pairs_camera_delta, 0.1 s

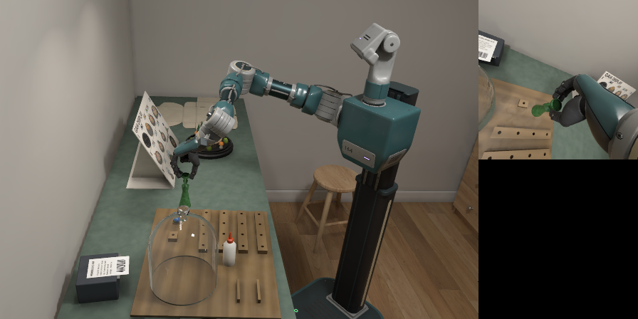R -174 47 1371, -6 87 48, -96 -18 21, 24, tips 15 26 124, 24 65 125, 6 67 125, -10 41 60, -21 41 54. Base. Camera 965, 6 -87 -49

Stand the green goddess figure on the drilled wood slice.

position x=+44 y=-29 z=+45 rotation rx=+0.2 ry=+0.2 rz=-0.3 grip=-15 thumb thumb_x=+0 thumb_y=+7 thumb_z=-1 index index_x=-1 index_y=-3 index_z=-1 middle middle_x=+0 middle_y=-5 middle_z=-2 ring ring_x=+0 ring_y=+1 ring_z=-1 little little_x=+0 little_y=+1 little_z=-1 | base forward=+0 left=+0 turn_left=+0.0
